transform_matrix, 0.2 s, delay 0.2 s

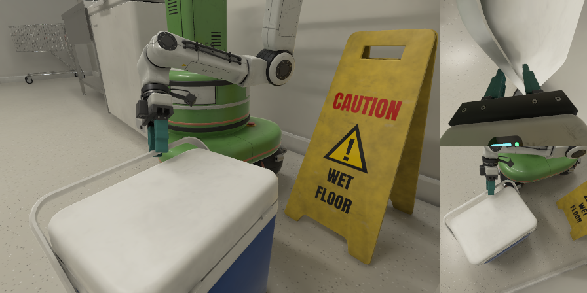R 288 -371 362, 52 -29 -81, 84 1 54, 38. Camera 789 -575 591, -73 56 -40, 62 79 -2
matrix: 0.151 0.843 0.516 0.288 0.957 0.007 -0.291 -0.371 -0.249 0.538 -0.806 0.362; gripper: 0.038

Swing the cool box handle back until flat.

matrix: -0.050 0.986 0.156 0.362 0.954 0.093 -0.284 -0.333 -0.295 0.135 -0.946 0.405
